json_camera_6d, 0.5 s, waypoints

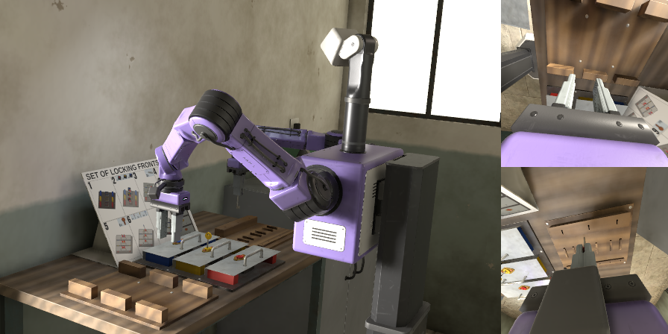R -43 87 2286, -6 98 19, 51 -13 85, 3. L -214 179 1692, -6 98 19, -85 -15 51, 36. Base. Camera 667, 6 -98 -19
{"right": {"position": [-0.043, 0.087, 2.286], "rotation": [-0.855, -0.153, 0.496, 0.515, -0.133, 0.847], "gripper": 0.003}, "left": {"position": [-0.214, 0.179, 1.692], "rotation": [-0.524, 0.132, -0.841, -0.850, -0.151, 0.506], "gripper": 0.036}, "base": [0.000, 0.000, 0.000]}

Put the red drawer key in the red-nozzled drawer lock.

{"right": {"position": [-0.034, 0.099, 2.067], "rotation": [-0.856, -0.128, 0.501, 0.516, -0.135, 0.846], "gripper": 0.000}, "left": {"position": [-0.215, 0.180, 1.692], "rotation": [-0.524, 0.132, -0.841, -0.850, -0.151, 0.505], "gripper": 0.036}, "base": [0.000, 0.000, 0.000]}
